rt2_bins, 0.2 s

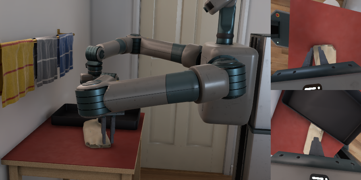R 601 -136 120, 0 0 -100, -90 -45 0, 0. L 505 19 27, 0 0 -100, 93 36 0, 22. Base. Camera 272 1220 539, 10 -97 -23, -99 -11 3

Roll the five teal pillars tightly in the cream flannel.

0 127 128 128 128 128 128 247 128 128 127 128 128 128 211 128 128 128
